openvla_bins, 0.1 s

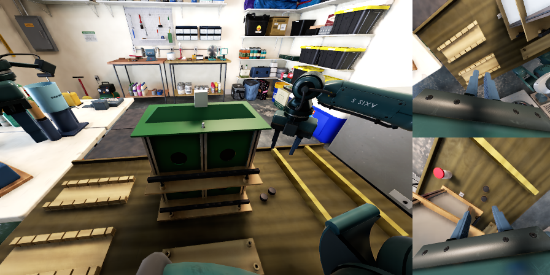R 264 35 475, 1 81 59, 82 33 -47, 48. L -394 -6 322, 1 81 58, 79 35 -50, 14. Base. Head -18 35. Camera 561, 0 -81 -58

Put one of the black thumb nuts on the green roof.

131 143 138 129 130 129 112 128 128 128 128 128 128 31 128 128 128 128 128
